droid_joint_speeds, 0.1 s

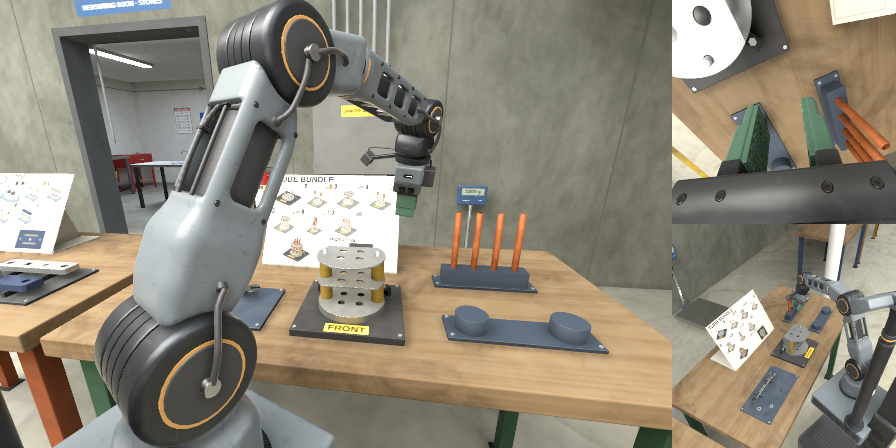R joints 10 21 83 10 68 66, 567 -62 237, 17 13 -98, 97 17 19, 32. Torso joints 484. Base. Camera -77 -261 392, 83 49 -28, 50 -86 -1

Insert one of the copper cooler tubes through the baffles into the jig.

[0.15, 0.08, -0.05, 0.27, -0.45, 1.02, 0.66, 0.000, 0.000, 0.000, 0.00]
